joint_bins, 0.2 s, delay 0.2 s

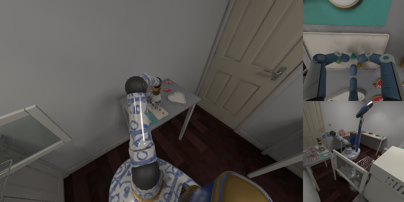R joints 44 46 -31 84 27 57 -30, 293 -483 23, 1 0 -100, 61 -79 1, 22, tips 0 -19 133, 16 10 133, -16 10 133. Torso joints 496. Base. Head -58 43. Camera -16 80 677, 39 -63 -68, -85 -53 0

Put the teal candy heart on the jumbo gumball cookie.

128 129 129 129 129 126 127 39 128 128 128 128 128 128 128 128 128 128 128 128 128 128 128
